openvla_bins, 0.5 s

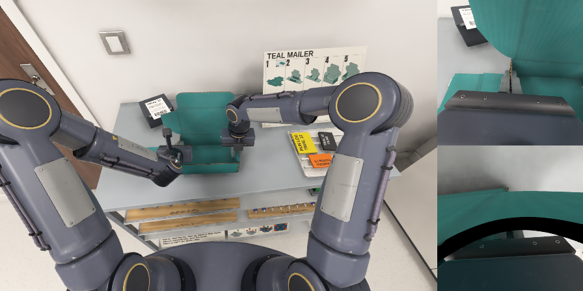R 66 31 748, 1 61 79, 100 -2 1, 10. L -146 -4 748, -1 -33 94, 100 -1 1, 2. Base. Head 0 52. Camera 1494, 0 -62 -79

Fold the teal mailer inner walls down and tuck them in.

130 123 127 129 124 123 0 127 128 128 129 128 128 47 128 128 128 128 128
